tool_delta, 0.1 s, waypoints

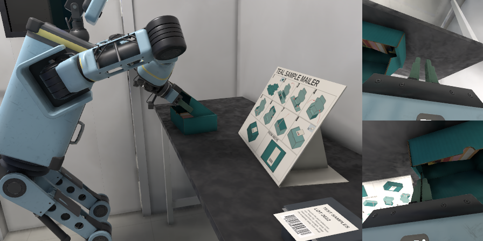R 20 297 1107, 72 67 21, -27 -2 96, 2. L -96 294 1374, 48 86 13, -29 2 96, 14. Base. Camera 1235, -1 30 95, 100 5 0

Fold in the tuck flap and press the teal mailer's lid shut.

R504498503501503500498 L476504502500499500540 B500501500
